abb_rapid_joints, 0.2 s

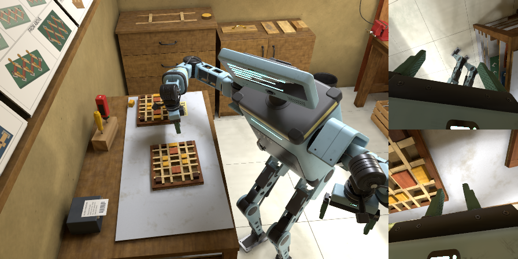R joints 115 87 -78 128 -78 98 73, 342 -388 92, -11 7 -99, -50 -87 0, 40. L joints 67 98 -2 123 117 -115 65, 299 440 250, 0 -1 -100, 47 -88 1, 110. Torso joints 379. Base. Camera 956 653 1057, -44 -64 -63, -81 58 -3
T_ROB_R: MoveAbsJ [115.4,86.7,-78.5,128.3,-78.2,98.4,72.7], vmax, fine, tool0;
T_ROB_R: g_MoveTo 39.9;
T_ROB_L: MoveAbsJ [67.3,97.8,-2.4,123.3,117.3,-115.3,64.9], vmax, fine, tool0;
T_ROB_L: g_MoveTo 110.0;
Set_torso [378.8];
Set_base [0.0,0.0,0.0];

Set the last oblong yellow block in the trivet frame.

T_ROB_R: MoveAbsJ [114.0,91.7,-77.4,123.2,-81.2,98.6,64.4], vmax, fine, tool0;
T_ROB_R: g_MoveTo 42.9;
